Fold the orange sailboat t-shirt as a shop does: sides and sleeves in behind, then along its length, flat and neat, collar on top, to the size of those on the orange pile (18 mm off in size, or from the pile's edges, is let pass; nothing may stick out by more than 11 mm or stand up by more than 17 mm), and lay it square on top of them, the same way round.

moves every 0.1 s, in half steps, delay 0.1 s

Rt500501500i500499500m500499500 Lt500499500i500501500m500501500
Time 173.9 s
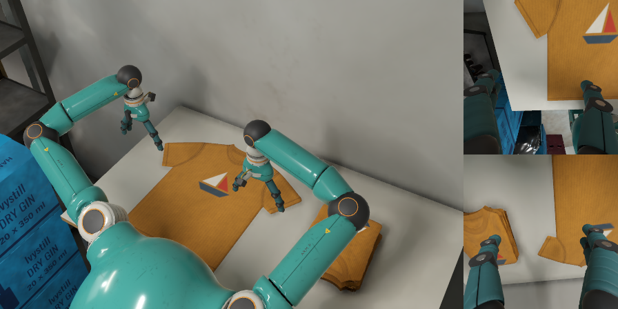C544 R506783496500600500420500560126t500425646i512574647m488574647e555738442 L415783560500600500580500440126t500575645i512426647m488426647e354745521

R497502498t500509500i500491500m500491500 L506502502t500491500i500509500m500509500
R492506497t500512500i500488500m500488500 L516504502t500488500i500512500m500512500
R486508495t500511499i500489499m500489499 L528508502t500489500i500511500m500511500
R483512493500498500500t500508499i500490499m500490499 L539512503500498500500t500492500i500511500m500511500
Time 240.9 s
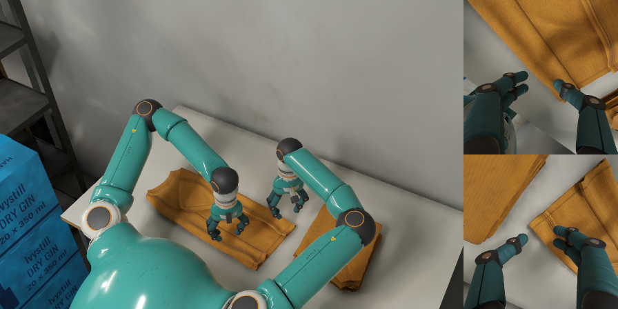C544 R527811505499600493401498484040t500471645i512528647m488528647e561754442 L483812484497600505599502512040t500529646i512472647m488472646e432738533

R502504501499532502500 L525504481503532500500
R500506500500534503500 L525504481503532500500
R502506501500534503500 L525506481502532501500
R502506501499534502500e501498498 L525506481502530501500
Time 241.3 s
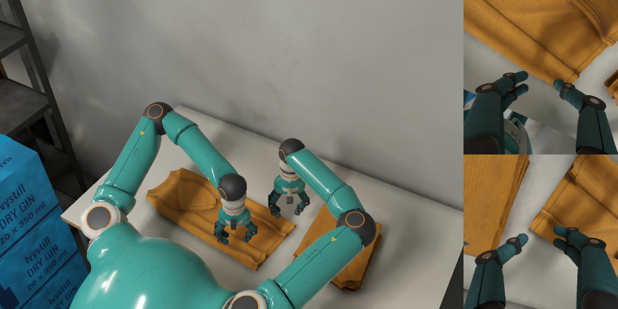C544 R528812506496600493400497509040t500471645i512528647m488528647e561754442 L489813480498600507599503488040t500529646i512472647m488472646e439739530

R502508501499534502500 L525508481502530501500
R500510500500532500500 L527508482502532501500
R501514498499532502500 L527510482502532501500
R500510500500534503500 L526508484503530500500
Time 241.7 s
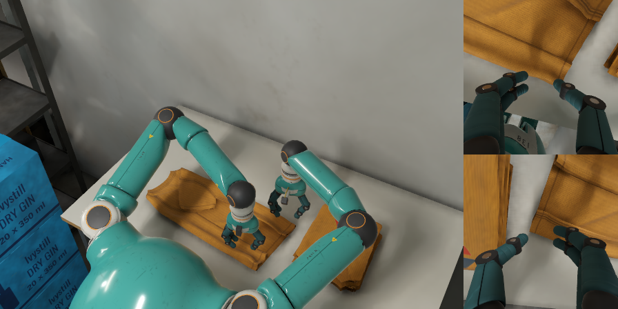C544 R528814506494600494406496533040t500471645i512528647m488528647e562755441 L495815477499600508593504465040t500529646i512472647m488472646e446741527

R500510500500532503500 L523508485503528500500
R500510500500528500500e503498495 L522506486502526501500
R500508500500524500500e502498497 L520506489502522501500
R500506500499518502500e504500498 L516506492500518500500
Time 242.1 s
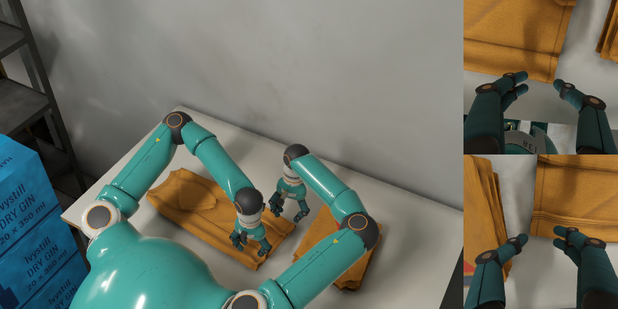C544 R528816506492600496415495553040t500471645i512528647m488528647e563755440 L500816474500599510585505447040t500529646i512472647m488472646e451743524

R500506500499514502500 L510506493500514500500
R502504501500510500500 L508502496500510500500
R500502500500506500500
L502500501500502500500
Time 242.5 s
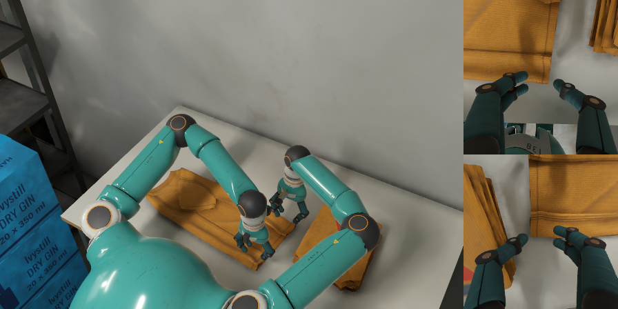C544 R528817506491599496420495560040t500471645i512528647m488528647e563755440 L501817473501599510580505441040t500529646i512472647m488472646e453744523

hold
L500500500
R500502500 L498502499
R500508500 L498508499
R500516500 L499516502
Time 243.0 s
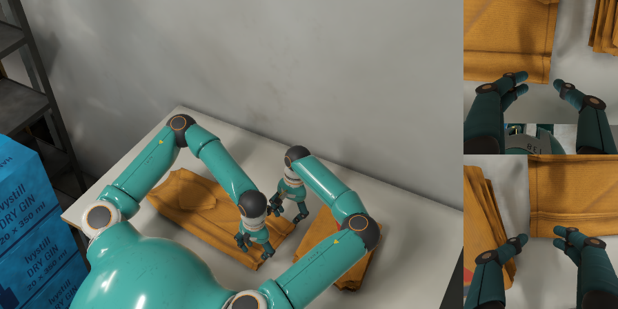C544 R528817506490599496420495560040t500471645i512528647m488528647e563755440 L501817473501599510580505440040t500529646i512472647m488472646e453744523

R498522499 L498524503
R497526500 L498528503
R497528500500498500500 L496528502
R498528499 L496528502
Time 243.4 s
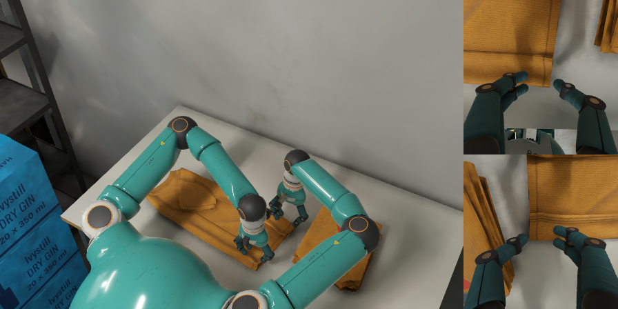C544 R527822506490599496420495560040t500471645i512528647m488528647e563758440 L501822473501599510580505440040t500529646i512472647m488472646e453747524

R498524499 L496524502
R497520500 L498520503
hold
L500504500
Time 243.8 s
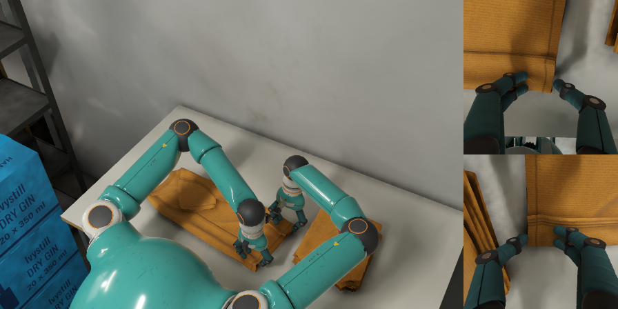C544 R527827506491599496420495559040t500471645i512528647m488528647e563761441 L500827474501599510580505441040t500529646i512472647m488472646e454750524

hold
R503500500
hold
R500502500 L500502500
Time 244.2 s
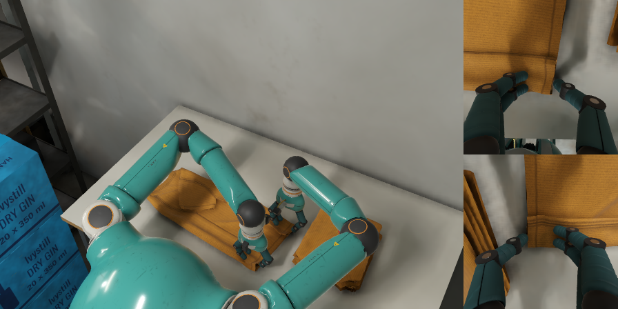C544 R527827506491599496420495559040t500471645i512528647m488528647e564761441 L500827474501599510580505440040t500529646i512472647m488472646e454750524

R500504500 L500504500
R498506499 L500504500
R498506499 L500504500
R500506500 L499504502
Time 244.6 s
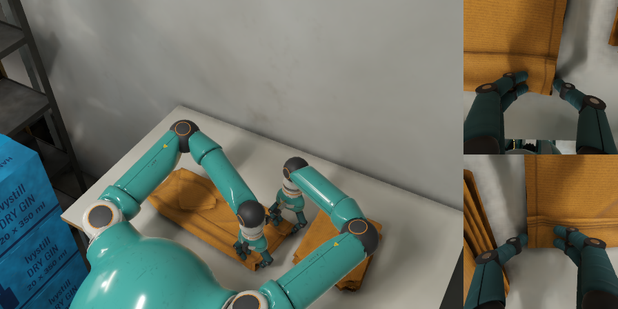C544 R527828506491599496420495559040t500471645i512528647m488528647e564761441 L500828474501599510580505441040t500529646i512472647m488472646e454751524

L499506502
R500502500
R500504500
L500502500m500499501
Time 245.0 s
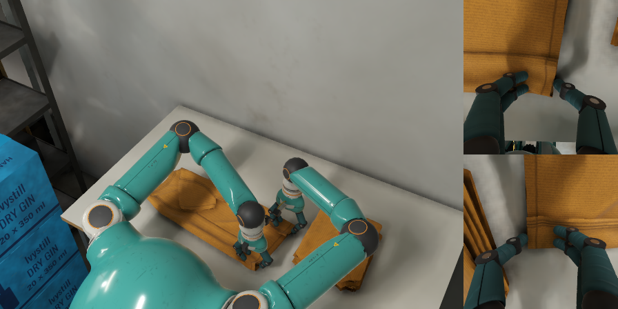C544 R527829506491599496420495559040t500471645i512528647m488528647e564762441 L500829474501599510580505441040t500529646i512472647m488473646e454751525

R500504500 L500504500
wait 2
Rt500504500i500496500m500497500 Lt500495500i500504500m500503501
R500504500t500505500i500495500m500496500 Li500505500m500504501
Rt500505500i500495500 Lt500494500i500505500m500505500
Rt500505500i500495500m500496500 Lt500494500i500505500m500506500
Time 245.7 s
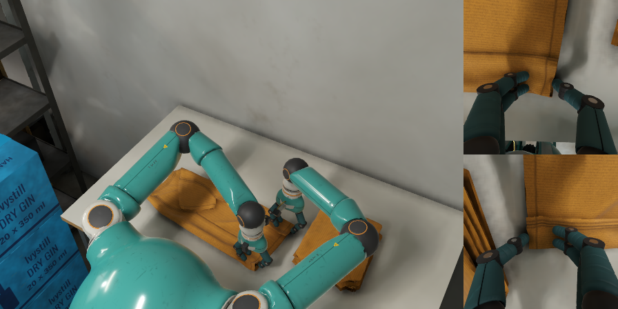C544 R527829506490599496420494559035t500474645i512526647m488526646e564762441 L500829474501599510580506441035t500526646i512474647m488474647e454751524

R501506498t500505500i500495500m500496500 Lt500494500i500505500
Rt500505500i500495500m500496500 Lt500494500i500505500m500505500
Rt500505500i500495500m500496501 Lt500494500i500506500m500505500
Rt500505500i500495500 Lt500494500i500506500m500505500
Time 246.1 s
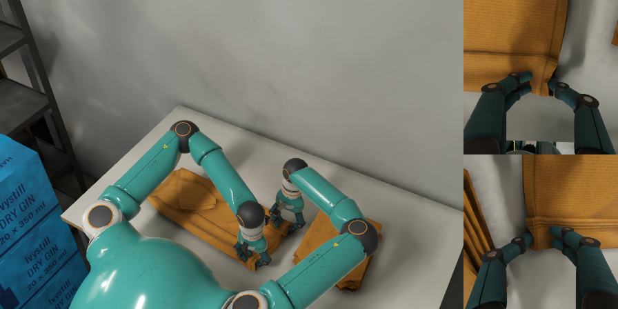C544 R527829506490599497420494559024t500480645i512520647m488523646e564762441 L500829474500599510580506441022t500518646i512480647m488478647e454751524

Rt500505500i500495500m500496500 Lt500494500i500506500m500505500
Rt500505500i500494500m500495500 Lt500494500i500506500m500505500
Rt500505500i500494500m500495500 Lt500494499i500506499m500505500
Rt500505500i500494500m500495500 Lt500494499i500507499m500505500
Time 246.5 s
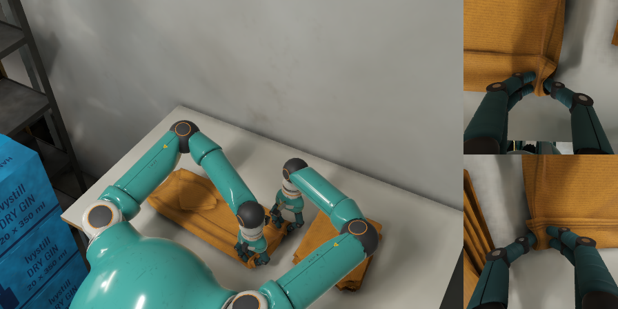C544 R527829506490599497420494559016t500485646i512516647m488521646e564762441 L500829474501599510580506441013t500513646i512485647m488481647e454751524

Rt500505500i500493499m500495500 Lt500494499i500507499m500505500
Rt500506500i500493499m500495500 Lt500494500m500502500
Rt500506499i500493499m500495500 Lt500499499i500507499m500501500
R503506500t500507499i500493499m500495500 Lt500492496i500508497m500506498
